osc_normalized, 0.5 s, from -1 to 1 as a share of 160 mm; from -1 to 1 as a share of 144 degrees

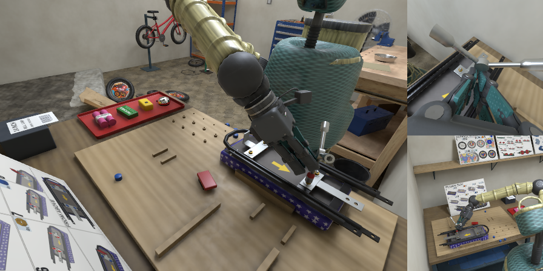R 583 309 122, -33 63 -70, 89 46 0, 7. Camera 978 428 415, -55 -62 -56, -77 64 5

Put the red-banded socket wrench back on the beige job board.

[0.263, -0.377, 0.174, -0.043, -0.013, -0.010, 1.00]
